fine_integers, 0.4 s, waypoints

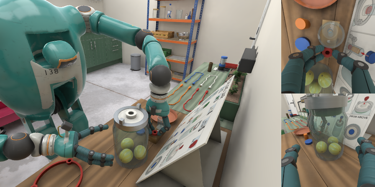R 446 -70 847, 63 75 -18, 77 -64 0, 126, tips 0 -75 145, 12 74 147, -12 74 147. L 531 111 808, -1 0 -100, 100 5 -1, 18, tips 0 18 145, 12 -17 146, -12 -17 147. Base. Camera 740 -313 1221, -49 74 -47, 83 56 2
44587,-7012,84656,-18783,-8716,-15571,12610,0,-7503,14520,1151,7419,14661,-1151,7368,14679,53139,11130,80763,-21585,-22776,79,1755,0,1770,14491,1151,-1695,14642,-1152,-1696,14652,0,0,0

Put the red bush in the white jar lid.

44607,-7013,84752,-18772,-8726,-15587,12610,0,-7566,14528,1152,7409,14669,-1151,7359,14686,52154,8737,96619,-21605,-22797,42,298,0,1460,14377,1152,-1412,14503,-1151,-1388,14503,9,0,0
